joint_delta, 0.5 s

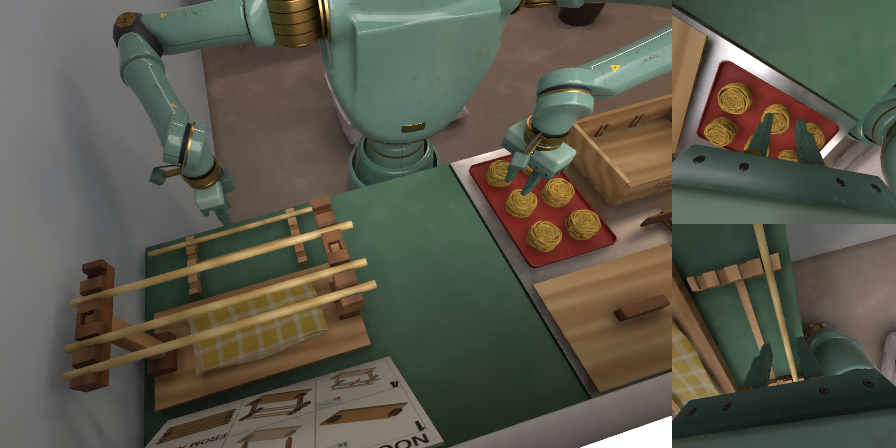R joints 111 99 -108 124 -128 100 77, 344 -461 93, 0 -1 -100, -99 -14 0, 34. L joints 118 40 -114 127 115 -84 45, 406 149 117, 2 -1 -100, -90 -43 -1, 30. Torso joints 238. Base. Camera 825 -229 731, -54 0 -84, 13 99 -9

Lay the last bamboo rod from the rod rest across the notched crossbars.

R507485432483499431535500 L497499499498497501499500 T502 B500500500
